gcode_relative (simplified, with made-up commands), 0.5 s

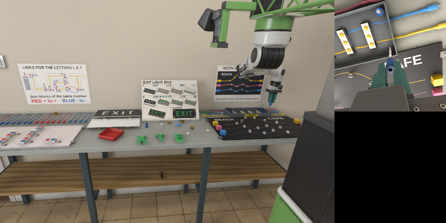R 776 -412 127, 0 0 -100, -7 -100 0, 16. Base. Camera -460 532 537, 93 -11 -36, -11 -99 2

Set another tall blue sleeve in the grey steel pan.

G91 G1 X0.5 Y-0.1 Z-25.3 A0.0 B0.0 C0.0 S0.0
